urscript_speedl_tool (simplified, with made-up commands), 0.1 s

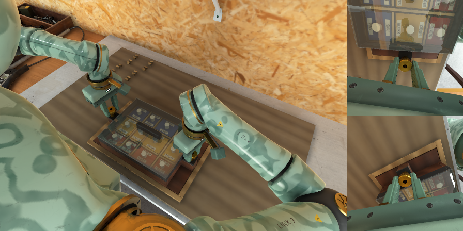R 54 547 302, 0 100 0, -72 0 -70, 25. L -208 546 468, 0 100 0, -66 0 -75, 27. Base. Camera 639, 0 78 63, 100 0 0

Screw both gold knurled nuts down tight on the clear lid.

right: speedl(in_tool([0.000, 0.000, 0.000, 0.00, 0.00, 0.00]), a=5)
right: rq_move(254)
left: speedl(in_tool([0.000, 0.000, 0.000, 0.00, 0.00, 0.00]), a=5)
left: rq_move(255)
set_base([0.000, 0.000, 0.00])
